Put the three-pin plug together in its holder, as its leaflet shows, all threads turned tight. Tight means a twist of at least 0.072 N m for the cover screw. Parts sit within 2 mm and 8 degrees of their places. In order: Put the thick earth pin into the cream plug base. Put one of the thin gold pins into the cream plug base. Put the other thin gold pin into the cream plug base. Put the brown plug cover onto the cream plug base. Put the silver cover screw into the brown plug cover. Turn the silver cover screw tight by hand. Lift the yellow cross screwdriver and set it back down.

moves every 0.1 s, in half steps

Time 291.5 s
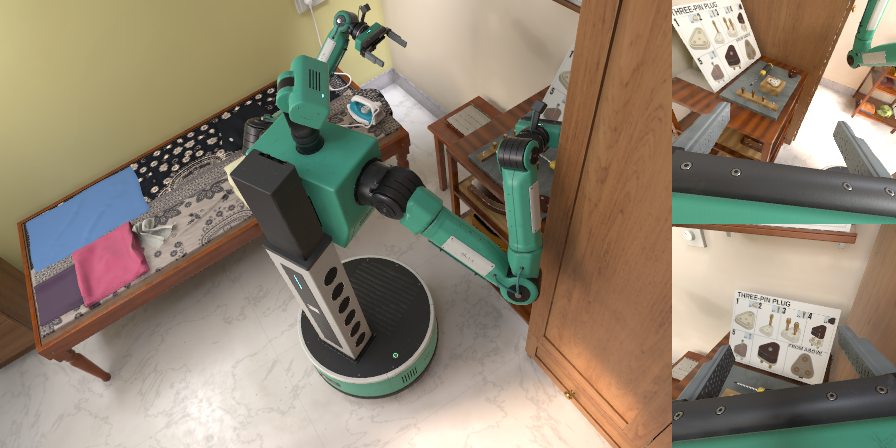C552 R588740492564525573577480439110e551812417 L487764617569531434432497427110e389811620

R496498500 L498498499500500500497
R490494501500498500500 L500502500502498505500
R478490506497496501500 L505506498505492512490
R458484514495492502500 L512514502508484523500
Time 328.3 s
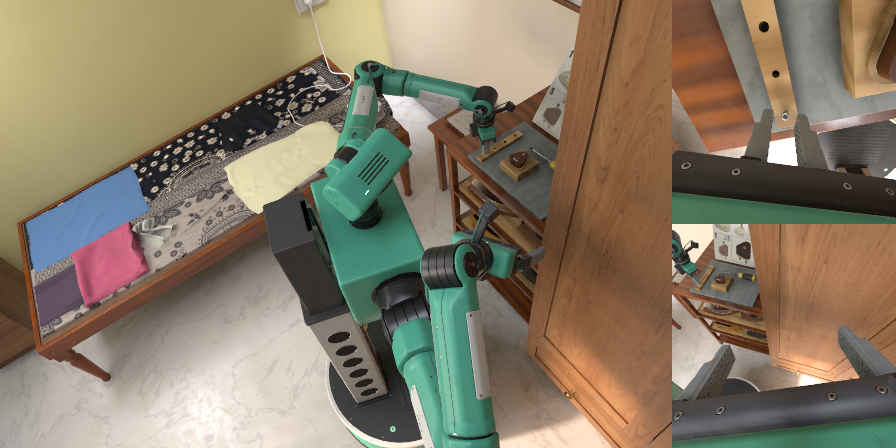C552 R536713385556562555578484440110e502727276 L552834559500600500512500401024e465764589

hold
hold
L499510497500500500495
L497520496
hold
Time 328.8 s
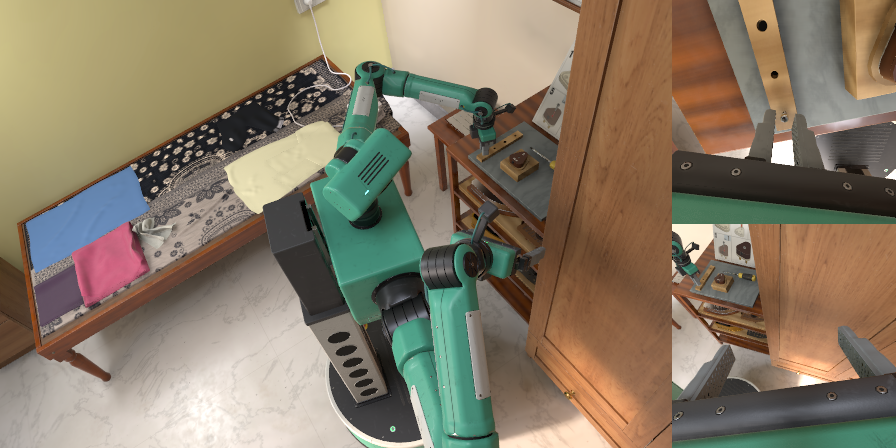C552 R536713385556562555578484440110e502727276 L551837559500600500512500401019e465764589

L498504499
hold
L498498499500500500482
hold
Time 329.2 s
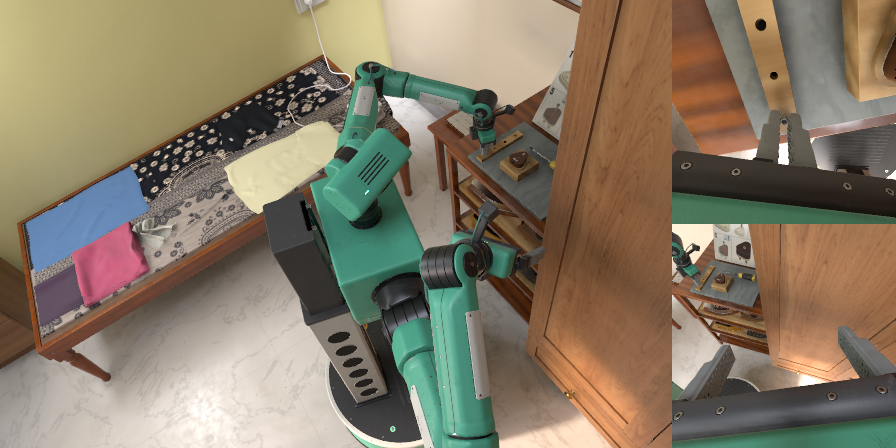C552 R536713385556562555578484440110e502727276 L551837559500600500512500401008e465764589

hold
hold
L500494500
L500484500
L498474499
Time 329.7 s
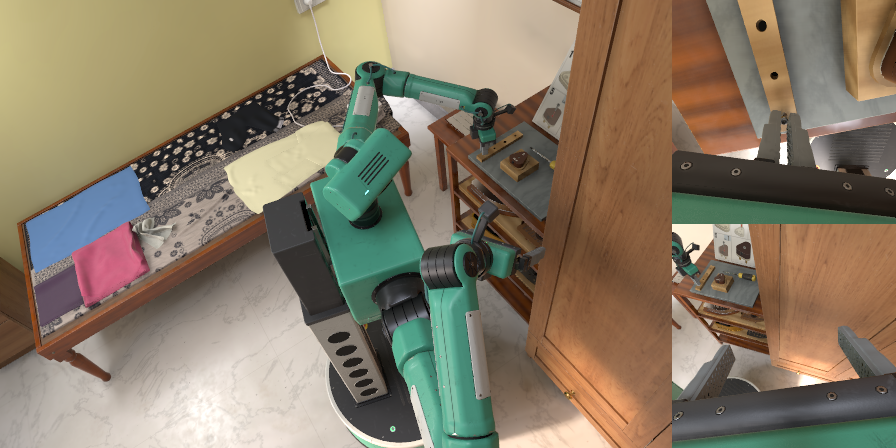C552 R536713385556562555578484440110e502727276 L552836559500600500512500401008e465764589

L498466499
L500452500
L501434498
L515430485
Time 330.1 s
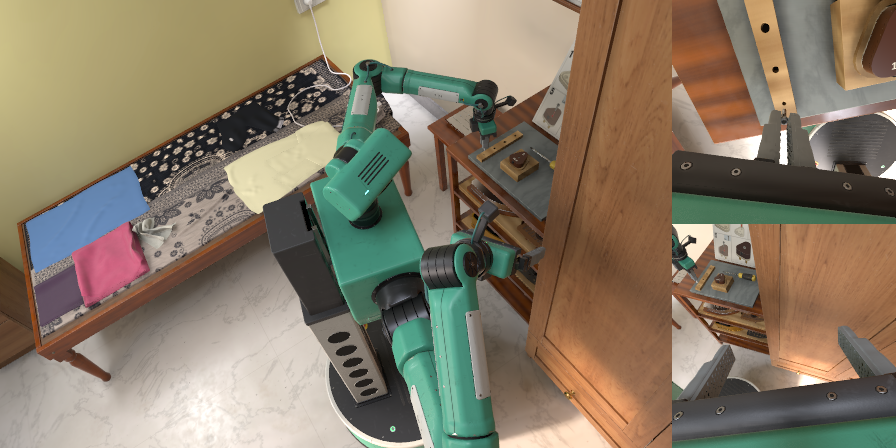C552 R536713385556562555578484440110e502727276 L552826559500600500512500401008e464762589

L538444468
L559466455e575486488
L571484445
L573494442
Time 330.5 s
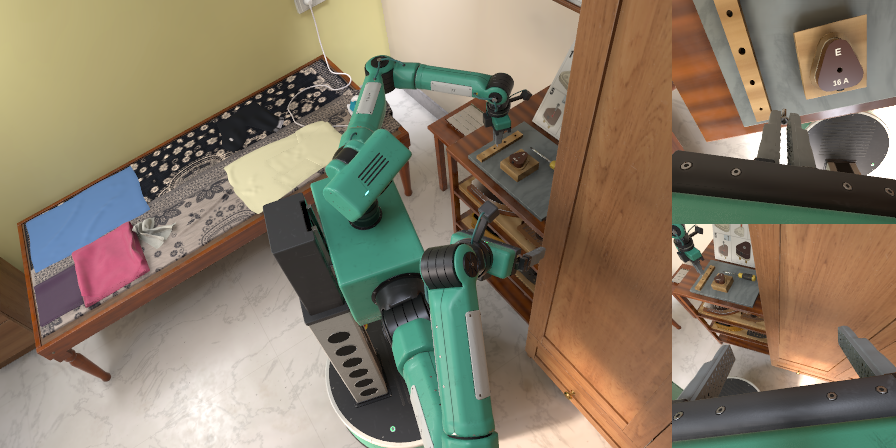C552 R536713385556563555578484440110e502728276 L563818550500600500512500401008e477760587

L568498442
L555504453
L538514468
L519516485
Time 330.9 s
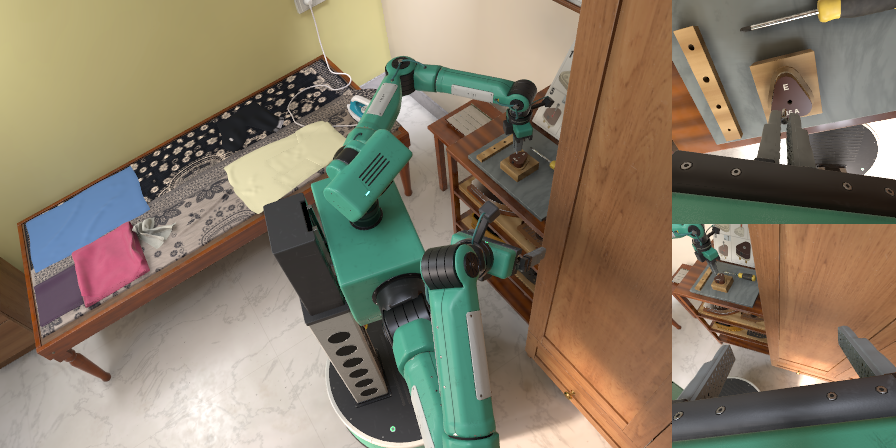C552 R536713385556562555578484440110e502728276 L574819541500600500512500401008e491761582

hold
hold
hold
hold
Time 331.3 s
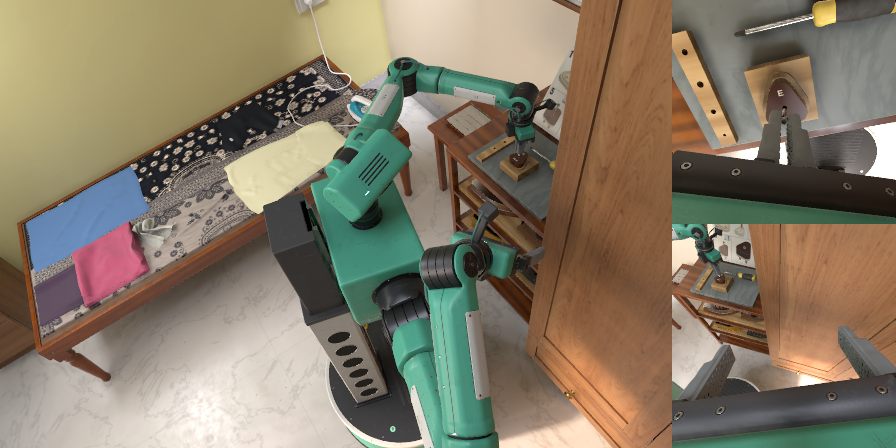C552 R536713385556562555578484440110e502728276 L576821540500600500512500401008e492761581

L498502499
L498504499
L498504499
L497504501
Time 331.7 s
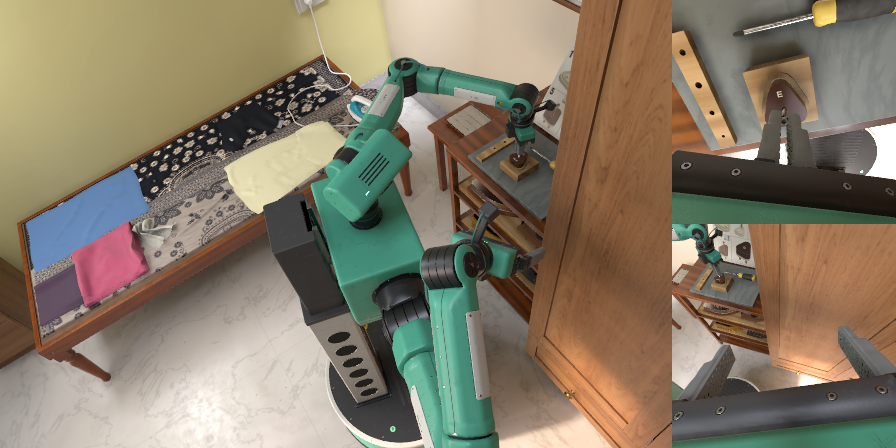C552 R536713385556562555578484440110e502728276 L576822540500600500512500401008e493761581

L497508501
L497512501
L498514499
L498516499
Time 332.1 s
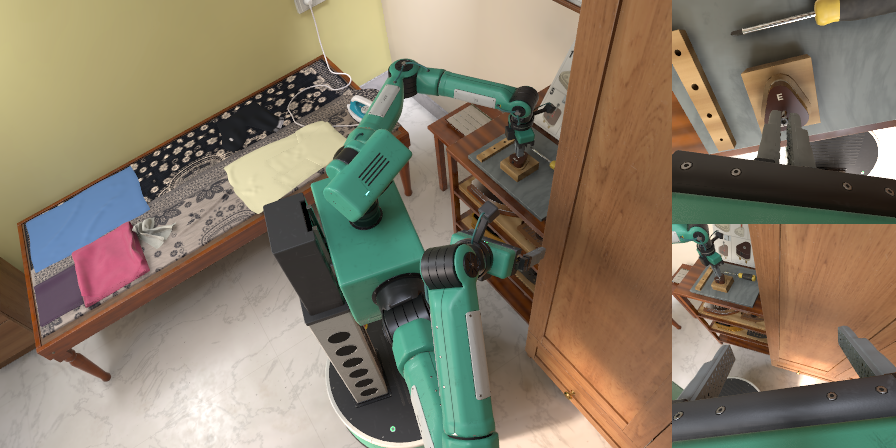C552 R536713385556562555578484440110e502728276 L576825540500600500512500401008e493762581

L498514499
L498512499
L498508499
L498506499500506500500
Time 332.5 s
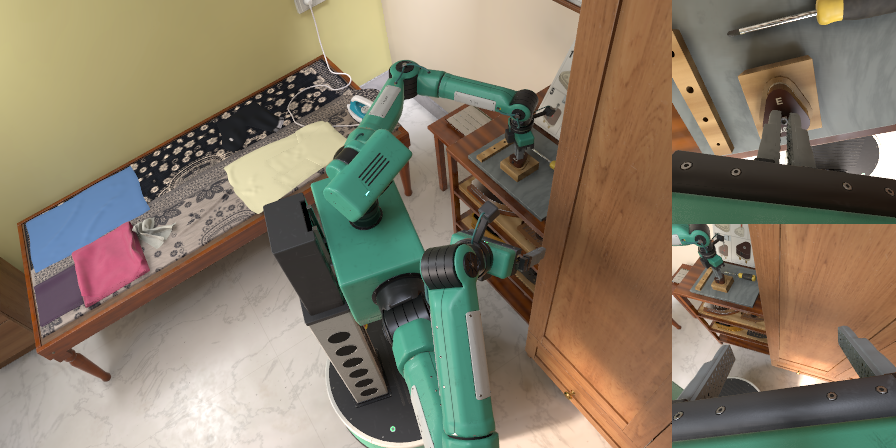C552 R536713385556562555578484440110e502728276 L576827540500600500511500401008e493764581

L498502499500542500500
L497500501500582500500
L497500501500602500500e500498500
L497500501500604500500
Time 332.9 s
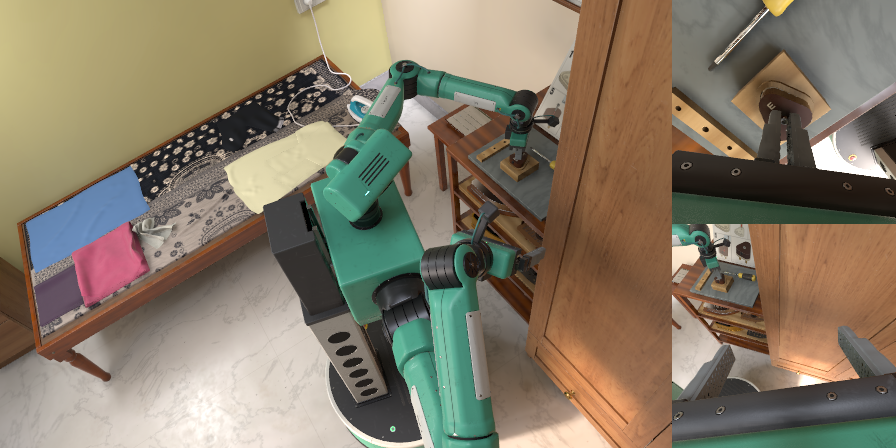C552 R536713385556562555578484440110e502728276 L576828540500600500454500411008e493764581

L498500499500606500500
L498500499500606500500
L498500499500606500500e503496499
L498500499500606500500
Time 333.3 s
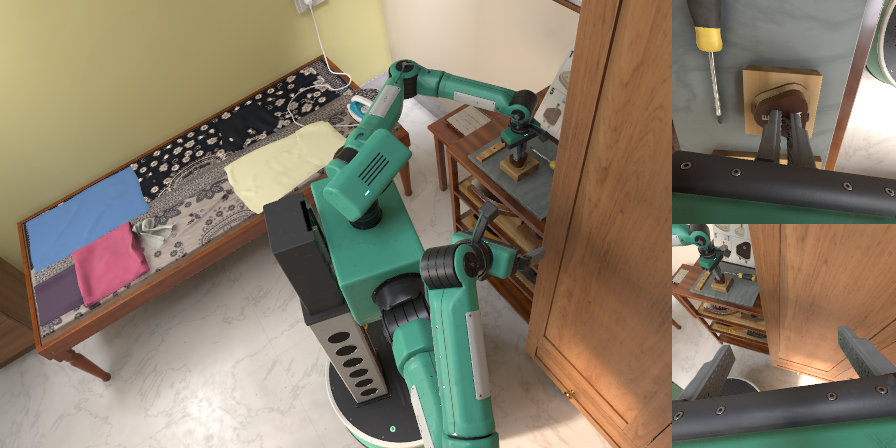C552 R536713385556562555578484440110e502728276 L576828540501600500405501468008e493763581

L497500501500606500500
L497500501500606500500
L497500501502606501500
L498500499502606501500e509494496
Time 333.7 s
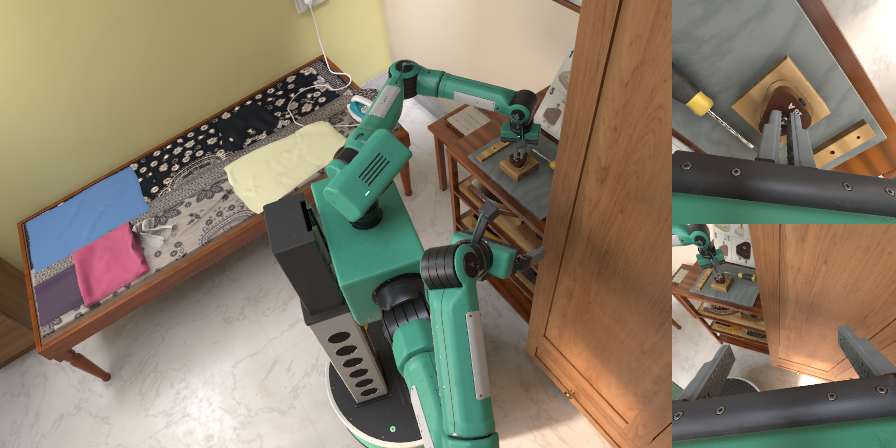C552 R536713385556562555578484440110e502728276 L576828540501600500410501544008e492763581

L498500499502606501500
L498500499500606500500
L497500501500606500500
L497500501500606500500
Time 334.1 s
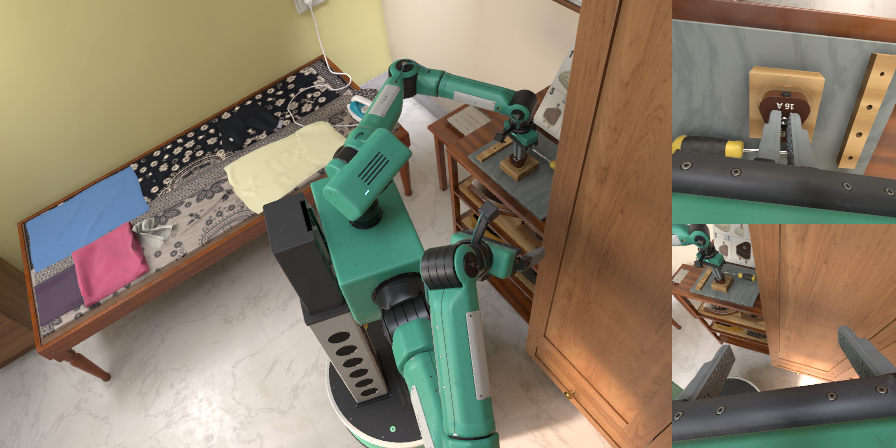C552 R536713385556562555578484440110e502727276 L576828540501600499466501594008e492763581

L497500501502606501500
L497500501502598501500e505492498
L498500499502562501500
L498500499502524501500
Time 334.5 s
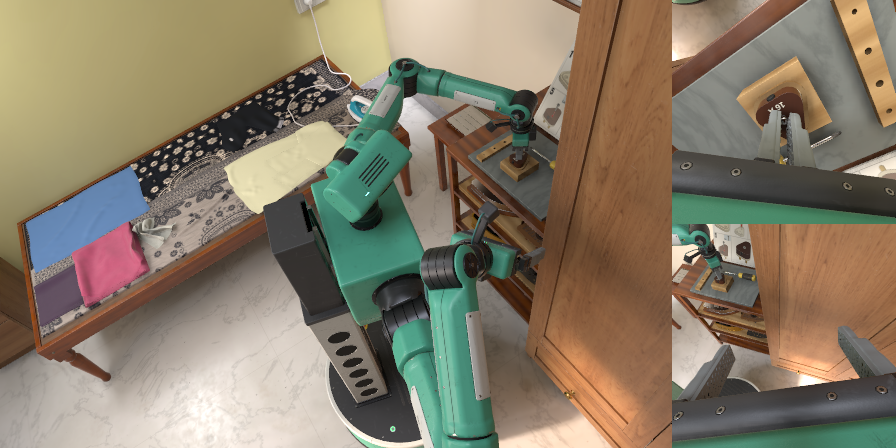C552 R536713385556562555578484440110e502728276 L576828540500600500522500598008e493762581

hold
L497500501500500500500
hold
L497500501500500500510
L498500499500500500508
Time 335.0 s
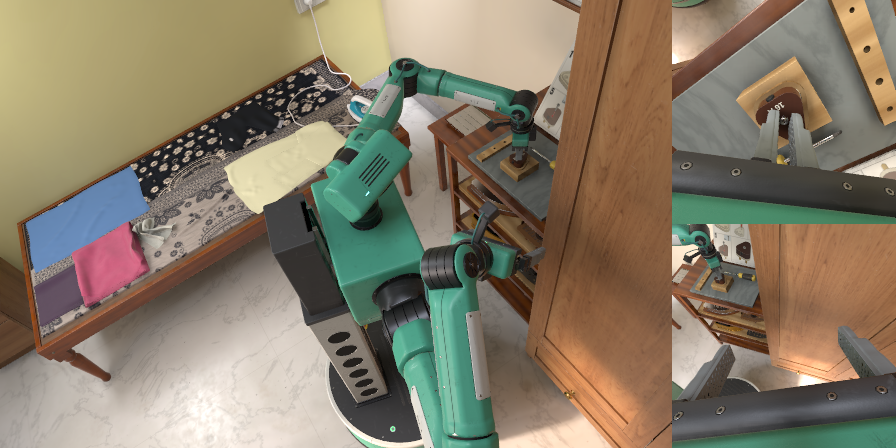C552 R536713385556562555578484440110e502728276 L576828540500600500523500597018e493762581

L498498499500492500500
L498496499500456500500
L498496499500418500500
L498496499500398500500
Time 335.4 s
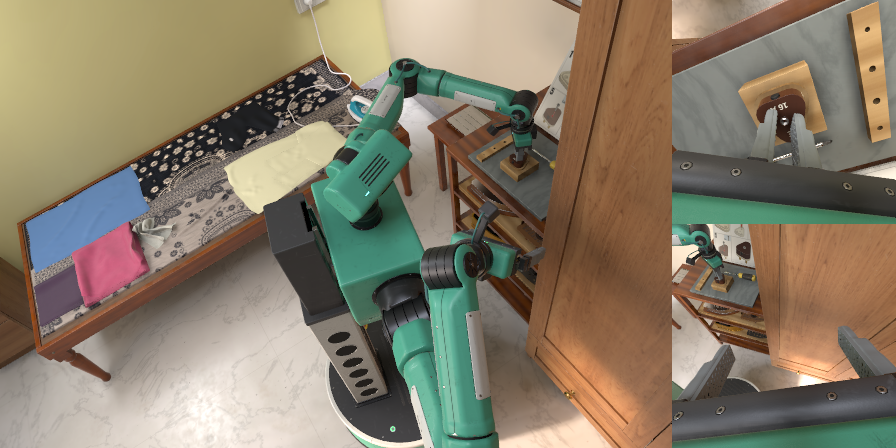C552 R536713385556562555578484440110e502728276 L576828540500600500493500600016e493762581

L498498499501394498500
L499498497499392497500
L498496499498392499500e500496500
L498496499500392500500
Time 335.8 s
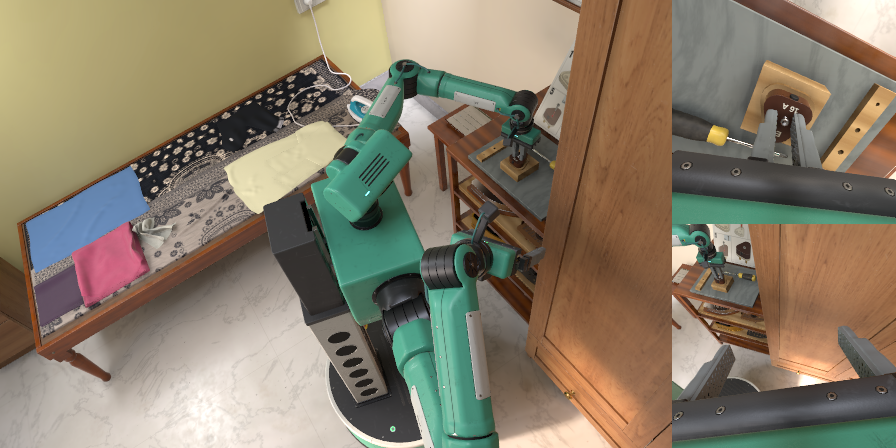C552 R536713385556562555578484440110e502728276 L576827540500600499424500565016e493763581

L498496499500394500500
L498498499500394500500
L500498500500392500500
L500498500501392498500e503496499
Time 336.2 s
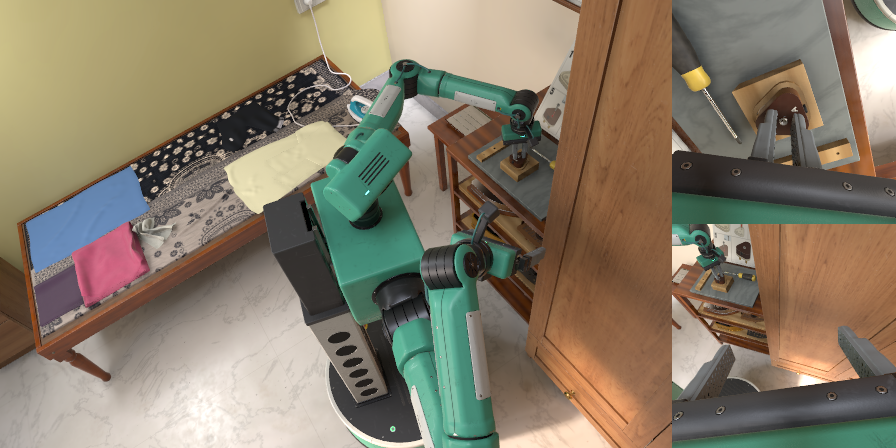C552 R536713385556562555578484440110e502727276 L576827539500600500400500493016e493763581

L498498499501392498500
L497498501498394499500
L499498502498394499500
L499498502500392500500
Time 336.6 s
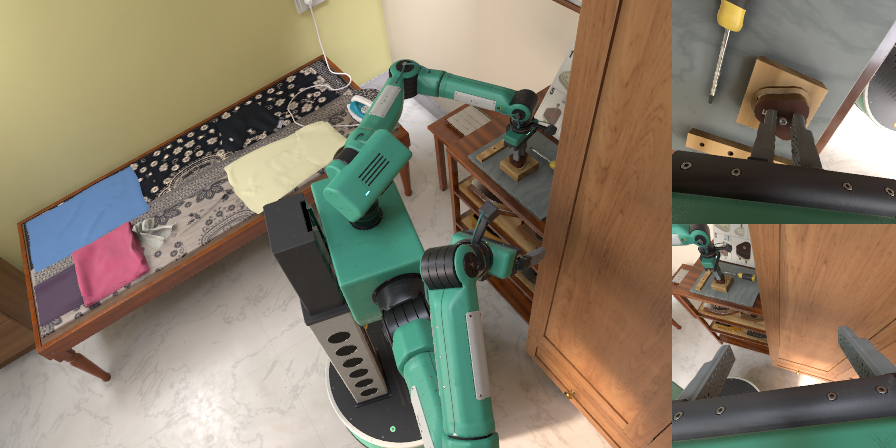C552 R536713385556562555578484440110e502728276 L576827540500600499427500432016e493763581

L497498501500392500500e500498500
L497498501500394500500
L497498501501394498500
L497500501500392500500
